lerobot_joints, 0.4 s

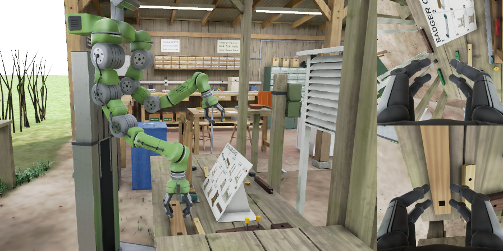R joints 20 -7 32 57 150 98 113, 443 -328 791, 0 0 -100, 95 30 0, 38, tips 19 -27 146, 18 27 146, -18 27 147, -18 -27 147. L joints 5 -28 69 83 131 126 129, 512 250 1088, 39 11 -91, -92 2 -39, 37, tips 19 27 146, 18 -27 146, -18 -27 146, -18 28 146. Torso joints 841. Base. Camera 757 -1444 1364, -23 96 -18, 97 24 1
{"right_j1.pos": 19.7, "right_j2.pos": -6.5, "right_j3.pos": 31.7, "right_j4.pos": 56.6, "right_j5.pos": 150.3, "right_j6.pos": 97.7, "right_j7.pos": 112.9, "right_grip.pos": 30, "right_thumb_x.pos": 18.7, "right_thumb_y.pos": -26.8, "right_thumb_z.pos": 146.5, "right_index_x.pos": 18.4, "right_index_y.pos": 27.0, "right_index_z.pos": 146.5, "right_middle_x.pos": -18.4, "right_middle_y.pos": 26.9, "right_middle_z.pos": 147.1, "right_ring_x.pos": -18.4, "right_ring_y.pos": -26.5, "right_ring_z.pos": 147.1, "left_j1.pos": 4.8, "left_j2.pos": -27.6, "left_j3.pos": 69.1, "left_j4.pos": 82.9, "left_j5.pos": 131.1, "left_j6.pos": 125.7, "left_j7.pos": 129.1, "left_grip.pos": 30, "left_thumb_x.pos": 18.8, "left_thumb_y.pos": 26.9, "left_thumb_z.pos": 146.1, "left_index_x.pos": 18.4, "left_index_y.pos": -26.5, "left_index_z.pos": 146.3, "left_middle_x.pos": -18.4, "left_middle_y.pos": -26.6, "left_middle_z.pos": 146.5, "left_ring_x.pos": -18.4, "left_ring_y.pos": 27.5, "left_ring_z.pos": 146.0, "t1.pos": 841.4, "forward.pos": 0.0, "left.pos": 0.0, "turn_left.pos": 0.0}

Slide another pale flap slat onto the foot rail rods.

{"right_j1.pos": 19.6, "right_j2.pos": -7.0, "right_j3.pos": 32.0, "right_j4.pos": 57.1, "right_j5.pos": 150.2, "right_j6.pos": 97.9, "right_j7.pos": 113.0, "right_grip.pos": 30, "right_thumb_x.pos": 18.7, "right_thumb_y.pos": -26.9, "right_thumb_z.pos": 146.4, "right_index_x.pos": 18.4, "right_index_y.pos": 27.1, "right_index_z.pos": 146.2, "right_middle_x.pos": -18.4, "right_middle_y.pos": 27.3, "right_middle_z.pos": 146.2, "right_ring_x.pos": -18.4, "right_ring_y.pos": -26.6, "right_ring_z.pos": 147.0, "left_j1.pos": 5.1, "left_j2.pos": -27.9, "left_j3.pos": 69.2, "left_j4.pos": 83.2, "left_j5.pos": 131.4, "left_j6.pos": 125.7, "left_j7.pos": 128.9, "left_grip.pos": 30, "left_thumb_x.pos": 18.9, "left_thumb_y.pos": 27.7, "left_thumb_z.pos": 145.9, "left_index_x.pos": 18.4, "left_index_y.pos": -26.7, "left_index_z.pos": 146.3, "left_middle_x.pos": -18.4, "left_middle_y.pos": -27.6, "left_middle_z.pos": 146.4, "left_ring_x.pos": -18.4, "left_ring_y.pos": 27.9, "left_ring_z.pos": 146.0, "t1.pos": 841.4, "forward.pos": 50.4, "left.pos": -60.9, "turn_left.pos": 5.3}
